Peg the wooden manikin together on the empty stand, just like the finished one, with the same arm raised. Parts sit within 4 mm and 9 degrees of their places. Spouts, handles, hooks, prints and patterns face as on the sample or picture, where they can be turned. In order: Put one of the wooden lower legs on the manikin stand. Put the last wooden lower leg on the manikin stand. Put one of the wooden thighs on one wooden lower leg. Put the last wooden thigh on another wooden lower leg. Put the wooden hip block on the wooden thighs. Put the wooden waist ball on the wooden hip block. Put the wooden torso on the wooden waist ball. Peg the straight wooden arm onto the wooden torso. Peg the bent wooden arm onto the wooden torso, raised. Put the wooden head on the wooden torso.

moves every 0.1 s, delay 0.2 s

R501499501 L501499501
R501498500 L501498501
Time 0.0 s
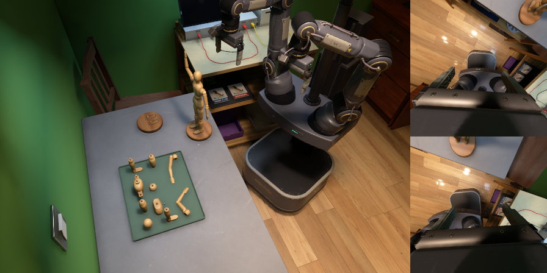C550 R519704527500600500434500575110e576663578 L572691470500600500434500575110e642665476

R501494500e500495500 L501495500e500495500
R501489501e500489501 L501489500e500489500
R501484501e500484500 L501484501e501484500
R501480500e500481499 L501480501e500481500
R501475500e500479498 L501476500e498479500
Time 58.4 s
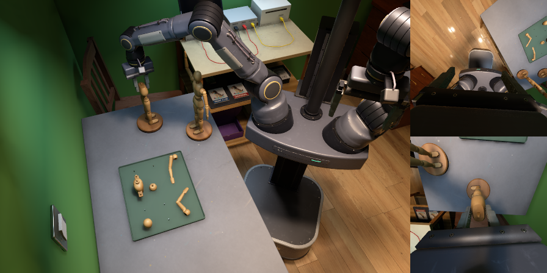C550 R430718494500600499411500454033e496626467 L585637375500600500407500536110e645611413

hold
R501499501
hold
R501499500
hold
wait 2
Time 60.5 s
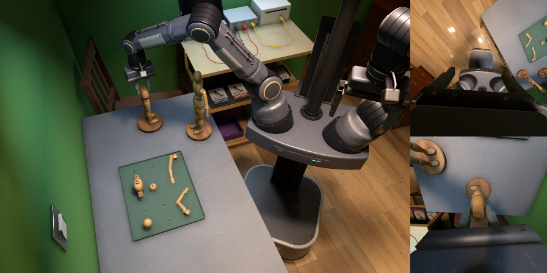C550 R430722494499600500411499454033e494627466 L585637375500600500407500536110e645611413

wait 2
R502502500
R502499500
R502497500
R502495500
R502495500499500499500
hold
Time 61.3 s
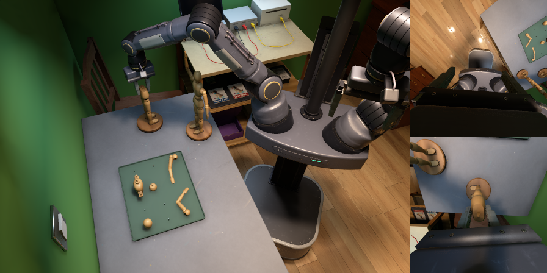C550 R430722494500600500411500454033e495627466 L584637375500600500407500536110e645611413

R501500501499500500500
R501501501
R501502501
R501503500
R501503500
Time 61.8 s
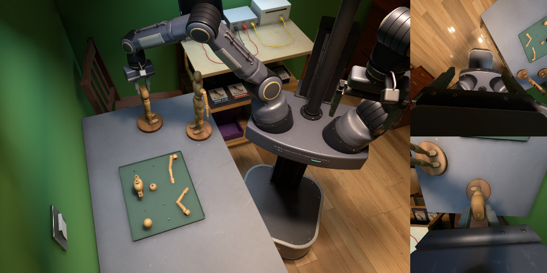C550 R431721494501600499411500454033e494627467 L585637375500600500407500536110e645611413

R502503500
R502504500
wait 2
R502501500
R502499500
R502497500
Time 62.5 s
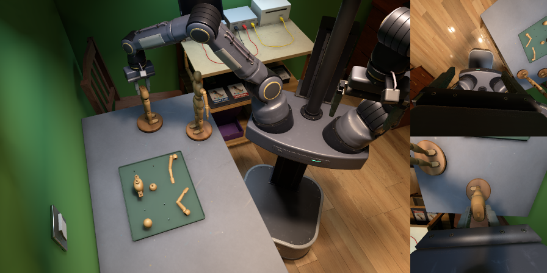C550 R431722494500600499411500455033e494627467 L585637375500600500407500536110e645611413

R502495500
R501495500499499500500
hold
R502500500499500500500
R502501500
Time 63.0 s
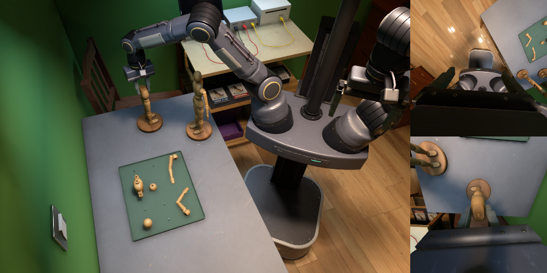C550 R431721494501600498411500454033e495627467 L585637375500600500407500536110e645611413

R501502500
R501503500
R501503501
R502503501
R502504500
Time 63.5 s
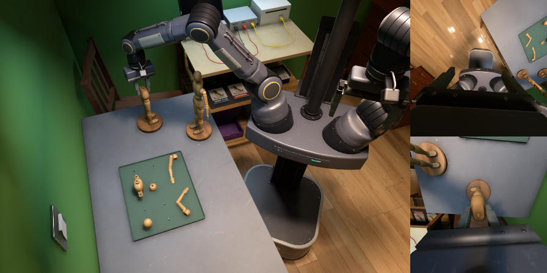C550 R431722494501600498411499454033e494627467 L585637375500600500407500536110e645611413

hold
hold
R502499500
R502496500
R502495500499500499500
hold
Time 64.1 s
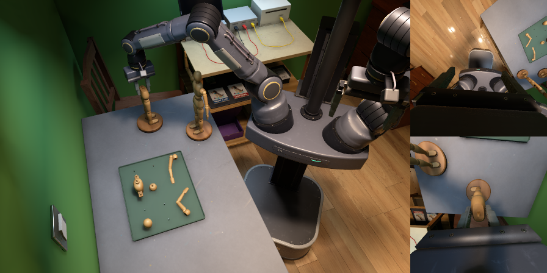C550 R431722494501600498411500454033e494627467 L584637375500600500407500536110e645611413

R501499501
R501501501
R501502501
R502502500
R502503500
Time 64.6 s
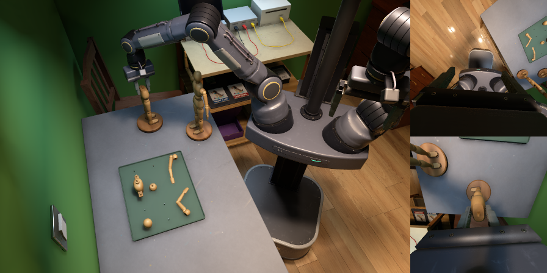C550 R431721494502600497411500454033e494628467 L585637375500600500407500536110e645611413

R502503501
R501504501
hold
R502504500
hold
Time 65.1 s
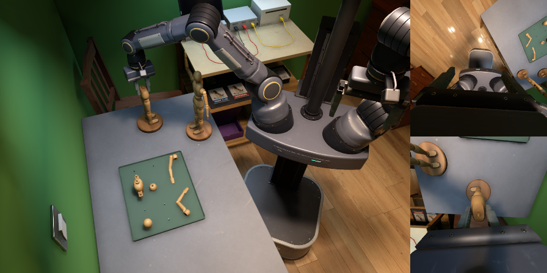C550 R431722494501600497411500454033e494628467 L585637375500600500407500536110e645611413

R502503500
R502499500
R502496500
R502495500499500499500
R502495500498500499500
R502499501
R501502501
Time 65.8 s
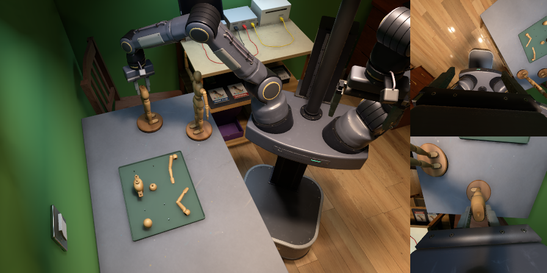C550 R431721494502600496411500454033e494628468 L585637375500600500407500536110e645611413

R501502500
R501502500
R502503501
R502504501
hold
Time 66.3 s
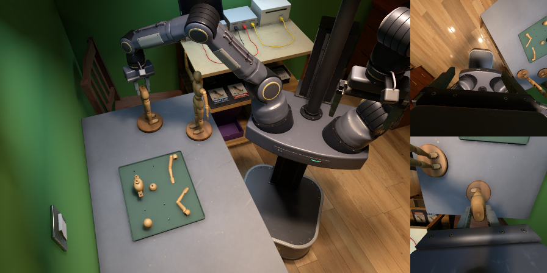C550 R431722494502600496411500454033e493628468 L585637375500600500407500536110e645611413

hold
R502499500
R502496500
R502495501
R502495501499500500500
R502499501
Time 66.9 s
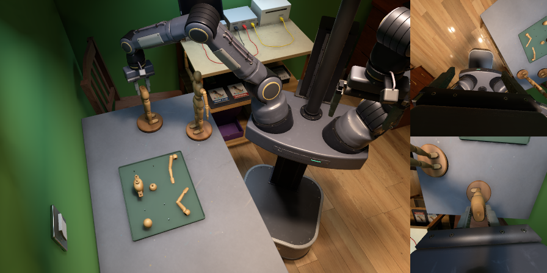C550 R431721494503600496411500454033e494628468 L584637375500600500407500536110e645611413

R501501501
R501502500
R501503500e497503496
R501503500
R502503500
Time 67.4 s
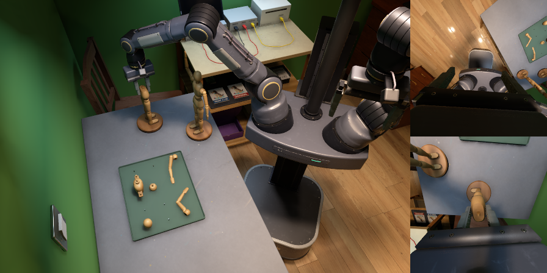C550 R431722494503600495411500454033e493628467 L585637375500600500407500536110e645611413

R502504501
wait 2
R502502500
R502499500
R502497500
R502495500
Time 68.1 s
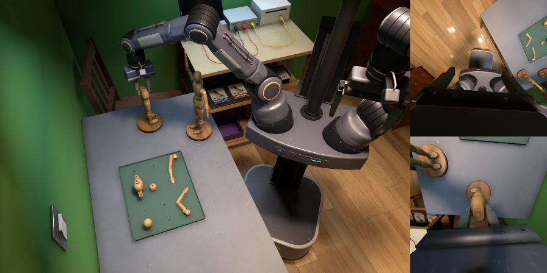C550 R431722494502600495411500454033e493628467 L585637375500600500407500536110e645611413

R502495500499500500500
R502497500498500500500
R501500501
R501502501
R501502500
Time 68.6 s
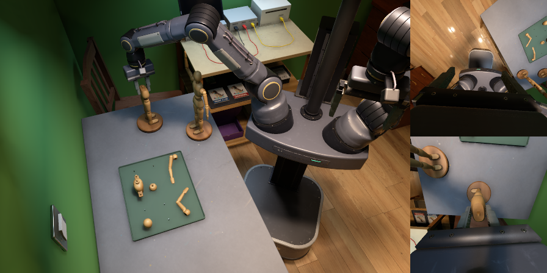C550 R431721494503600494411500454033e493628468 L585637375500600500407500536110e645611413

R501502500
R501502501
R502504501
hold
R502503500500500499500
